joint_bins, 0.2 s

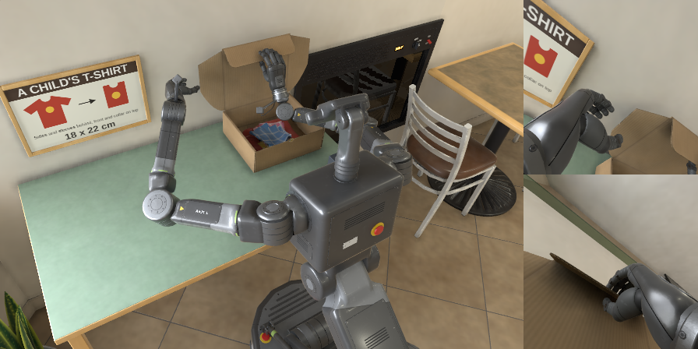R joints 78 27 -71 82 -76 -62 120, 708 -121 333, 97 0 25, -25 0 97, 17, tips 16 37 122, 21 68 125, 4 69 125, -12 68 122, -27 66 109. L joints 85 47 -52 89 65 -40 93, 693 182 311, 41 -87 -26, -91 -42 0, 46, tips 15 -16 124, 21 -78 126, 4 -78 125, -12 -78 121, -27 -81 110. Torso joints 189. Base. Camera -514 648 1157, 59 -39 -71, -51 -86 4

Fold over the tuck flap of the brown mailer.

128 128 128 128 128 128 128 66 127 119 130 128 132 130 128 129 129 128 128 128 128 132 128 128 128 128 128 128 128 128 124 128 128 128 128 128 128 128 128 128 128 128 128 128 128 128 128 128 128 128
